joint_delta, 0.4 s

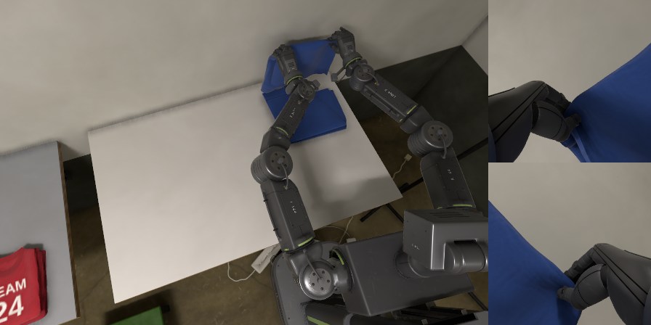R joints 93 14 -91 45 -8 -23 99, 842 -93 289, 84 11 -53, 52 7 85, 3, tips 13 26 104, 18 41 105, 3 41 107, -11 39 103, -24 72 93. L joints 103 13 -113 58 6 -50 107, 812 102 285, 84 11 -53, -53 -7 -85, 0, tips 20 -39 100, 18 -54 106, 8 -50 106, -11 -43 103, -23 -44 92. Torso joints 620. Base. Camera 87 400 1080, 39 -9 -92, -21 -98 1

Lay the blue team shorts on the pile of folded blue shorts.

R520558467622595440444498t506542474i495474484m503484490r500500499l500501500 L514535508590537455473500t499472480i498529486m497515492r500501500l500500500
